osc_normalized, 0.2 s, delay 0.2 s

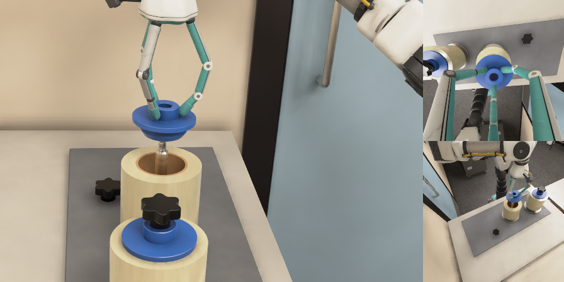R 502 -201 1101, 0 0 -100, -57 -82 0, 38, tips 0 -23 198, 22 13 199, -23 14 199. Base. Camera 604 780 1524, -16 -89 -43, -99 15 7

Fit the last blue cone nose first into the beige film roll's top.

[0.002, 0.001, -0.087, -0.012, 0.006, 0.000, 0.74, 0.000, 0.000, 0.000, -0.002, 0.010, 0.000, 0.007, 0.008, 0.000, 0.000, 0.000, 0.000]
